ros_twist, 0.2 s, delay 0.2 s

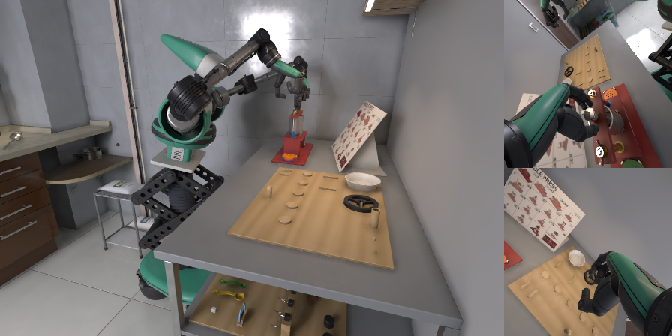R 471 -235 327, 5 0 -100, 100 1 5, 17, tips 17 24 106, 17 70 108, 6 43 74, -10 40 66, -21 39 59. L 539 171 251, 0 1 -100, 2 100 1, 37, tips 15 -21 124, 24 -73 125, 6 -73 125, -10 -41 65, -21 -39 58. Base. Camera 387 -1264 447, -5 94 -35, 100 5 0

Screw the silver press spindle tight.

right_twist: {linear: {x: 0.000, y: 0.000, z: 0.000}, angular: {x: 0.00, y: 0.00, z: 0.00}}
right_gripper: {position: 0.017}
right_thumb: {thumb_x: 0.000, thumb_y: 0.000, thumb_z: 0.000}
right_index: {index_x: 0.000, index_y: 0.000, index_z: 0.000}
right_middle: {middle_x: 0.000, middle_y: 0.000, middle_z: 0.000}
right_ring: {ring_x: 0.000, ring_y: 0.000, ring_z: 0.000}
right_little: {little_x: 0.000, little_y: 0.000, little_z: 0.000}
left_twist: {linear: {x: -0.001, y: 0.000, z: 0.004}, angular: {x: 0.00, y: 0.00, z: 2.15}}
left_gripper: {position: 0.037}
left_thumb: {thumb_x: 0.000, thumb_y: 0.000, thumb_z: 0.000}
left_index: {index_x: 0.000, index_y: 0.000, index_z: 0.000}
left_middle: {middle_x: 0.000, middle_y: 0.000, middle_z: 0.000}
left_ring: {ring_x: 0.000, ring_y: 0.000, ring_z: 0.000}
left_little: {little_x: 0.000, little_y: 0.000, little_z: 0.000}
cmd_vel: {linear: {x: 0.000, y: 0.000}, angular: {z: 0.00}}
